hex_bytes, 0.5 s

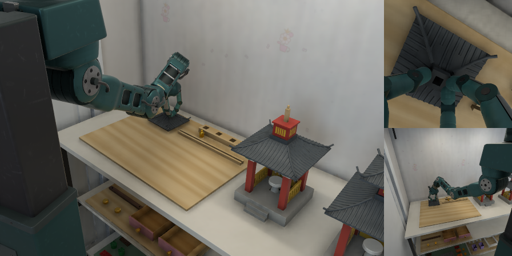R -68 674 1298, 9 99 10, 72 0 -69, 13, tips 0 -32 151, 5 3 153, -5 3 153. Base. Camera 732, 1 50 87, 100 -2 0

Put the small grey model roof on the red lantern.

85E7FC549800800800D61800800800800800800800800800800800800
